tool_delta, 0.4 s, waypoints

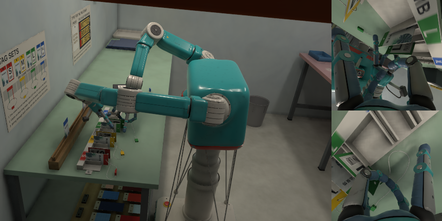R -136 763 1307, -17 99 0, 98 17 5, 0, tips 0 -6 110, 85 0 118, 0 6 110, -81 0 120. L -192 691 1259, 71 64 30, -68 74 4, 13, tips 0 13 111, 96 0 109, 0 -13 111, -96 0 109. Base. Camera 788, 4 46 89, 100 -8 0

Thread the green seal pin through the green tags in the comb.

R500496500500500500500t500510492i501500500m500487489r496500497 L500500500500500500499t500500500i500500499m500500500r500500500 B500500500
